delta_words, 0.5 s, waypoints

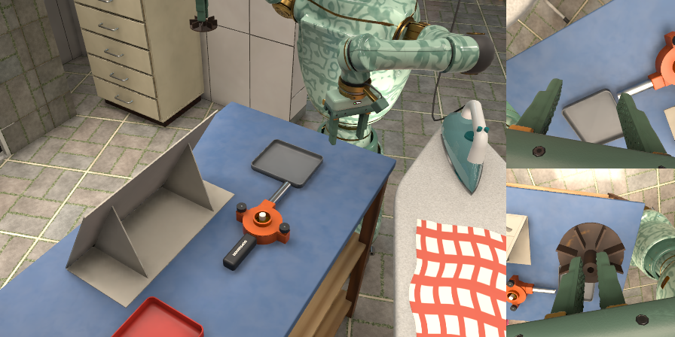R -137 520 1236, -1 100 -1, 23 1 97, 15. L 219 668 886, 0 100 -1, -96 0 -29, 60. Base. Camera 1722, 0 66 76, 100 0 0

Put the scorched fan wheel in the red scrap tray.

R right 0 tipaway 0 close 15 L right 0 B492405602
